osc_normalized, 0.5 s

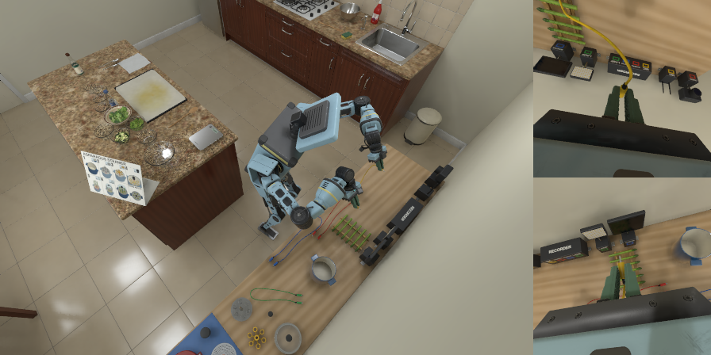R 542 -139 358, 59 -15 -79, -25 -97 0, 11. L 567 161 357, 56 -14 -81, 25 97 0, 11. Base. Camera 488 -897 1643, -30 43 -85, 84 54 -2

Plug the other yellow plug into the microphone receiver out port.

[0.000, 0.000, 0.000, 0.000, 0.000, 0.000, 1.00, 0.000, 0.000, 0.000, 0.000, 0.000, 0.000, 1.00, 0.161, 0.513, 0.002]
